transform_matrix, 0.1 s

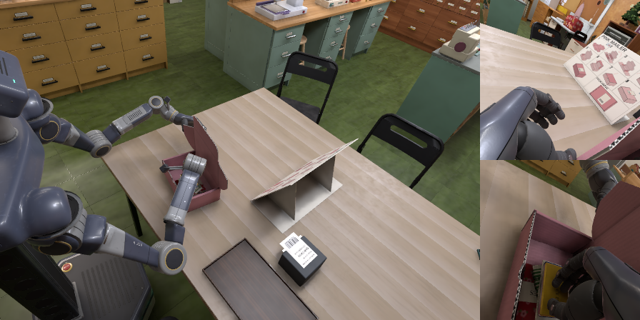R 509 10 66, 0 0 -100, 37 93 0, 16, tips 15 32 124, 21 62 125, 4 62 125, -12 63 122, -27 65 109. L 626 176 120, -2 -91 -42, -100 2 0, 44, tips 15 -18 125, 21 -77 125, 4 -77 125, -12 -78 122, -27 -80 110. Base. Camera 197 -702 992, 43 55 -71, 85 -52 11
right matrix: -0.930 0.368 -0.001 0.509 0.368 0.930 0.001 0.010 0.001 0.001 -1.000 0.066; gripper: 0.016; thumb: 0.015 0.032 0.124; index: 0.021 0.062 0.125; middle: 0.004 0.062 0.125; ring: -0.012 0.063 0.122; little: -0.027 0.065 0.109
left matrix: -0.007 -1.000 -0.021 0.626 -0.422 0.022 -0.906 0.176 0.906 0.003 -0.423 0.120; gripper: 0.044; thumb: 0.015 -0.018 0.125; index: 0.021 -0.077 0.125; middle: 0.004 -0.077 0.125; ring: -0.012 -0.078 0.122; little: -0.027 -0.080 0.110
base: 0.000 0.000 0.000

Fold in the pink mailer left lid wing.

right matrix: -0.930 0.367 -0.002 0.508 0.367 0.930 0.000 0.009 0.002 -0.001 -1.000 0.060; gripper: 0.018; thumb: 0.014 0.030 0.124; index: 0.021 0.063 0.126; middle: 0.004 0.063 0.125
left matrix: -0.007 -1.000 -0.025 0.611 -0.421 0.025 -0.907 0.169 0.907 0.004 -0.421 0.120; gripper: 0.046; thumb: 0.015 -0.016 0.125
